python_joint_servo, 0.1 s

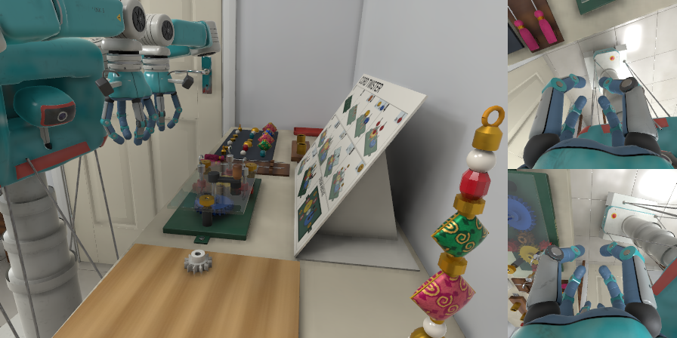R joints 100 40 -69 112 103 -92 -52, 368 -61 144, 0 1 -100, -82 58 1, 34, tips 0 -24 123, 24 0 123, 0 24 123, -24 0 123. L joints 98 47 -69 122 -77 91 40, 341 100 133, 0 0 -100, 56 -83 0, 31, tips 0 22 123, 22 0 123, 0 -22 123, -22 0 123. Torso joints 338. Base. Camera 747 -627 314, -21 92 -34, 97 23 3
right.servo_j([1.739, 0.704, -1.205, 1.951, 1.800, -1.602, -0.903])
right.gripper.move(0.034)
right.move_thumb(0.000, -0.024, 0.123)
right.move_index(0.024, 0.000, 0.123)
right.move_middle(0.000, 0.024, 0.123)
right.move_ring(-0.024, 0.000, 0.123)
left.servo_j([1.702, 0.826, -1.202, 2.134, -1.337, 1.582, 0.696])
left.gripper.move(0.031)
left.move_thumb(0.000, 0.022, 0.123)
left.move_index(0.022, 0.000, 0.123)
left.move_middle(0.000, -0.022, 0.123)
left.move_ring(-0.022, 0.000, 0.123)
torso.move(0.338)
base.move(0.000, 0.000, 0.000)

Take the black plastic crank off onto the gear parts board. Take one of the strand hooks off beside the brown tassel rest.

right.servo_j([1.736, 0.702, -1.207, 1.941, 1.798, -1.602, -0.913])
right.gripper.move(0.035)
right.move_index(0.025, 0.000, 0.124)
right.move_middle(0.000, 0.025, 0.124)
right.move_ring(-0.024, 0.000, 0.124)
left.servo_j([1.698, 0.825, -1.205, 2.125, -1.339, 1.582, 0.686])
base.move(0.007, 0.000, 0.000)
